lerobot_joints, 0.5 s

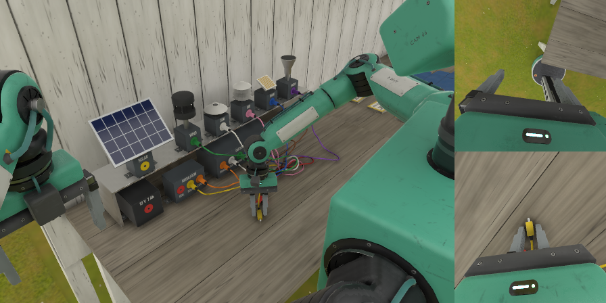R joints 86 39 -117 98 100 -58 -84, 523 -177 22, -20 19 -96, 70 72 -1, 24. L joints 120 75 -86 119 -66 115 -130, 413 390 453, 0 0 -100, 0 -100 0, 110. Torso joints 727. Base. Camera 18 453 814, 58 -58 -57, -73 -68 -5
{"right_j1.pos": 86.2, "right_j2.pos": 39.3, "right_j3.pos": -117.5, "right_j4.pos": 98.0, "right_j5.pos": 100.2, "right_j6.pos": -58.2, "right_j7.pos": -83.5, "right_grip.pos": 22, "left_j1.pos": 120.4, "left_j2.pos": 74.6, "left_j3.pos": -86.0, "left_j4.pos": 118.6, "left_j5.pos": -65.9, "left_j6.pos": 114.5, "left_j7.pos": -130.4, "left_grip.pos": 100, "t1.pos": 726.5, "forward.pos": 0.0, "left.pos": 0.0, "turn_left.pos": 0.0}

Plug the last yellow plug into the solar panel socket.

{"right_j1.pos": 85.8, "right_j2.pos": 39.1, "right_j3.pos": -117.4, "right_j4.pos": 97.5, "right_j5.pos": 100.2, "right_j6.pos": -58.1, "right_j7.pos": -83.8, "right_grip.pos": 0, "left_j1.pos": 120.4, "left_j2.pos": 74.6, "left_j3.pos": -86.0, "left_j4.pos": 118.6, "left_j5.pos": -65.9, "left_j6.pos": 114.5, "left_j7.pos": -130.4, "left_grip.pos": 100, "t1.pos": 726.5, "forward.pos": 0.0, "left.pos": 0.0, "turn_left.pos": 0.0}
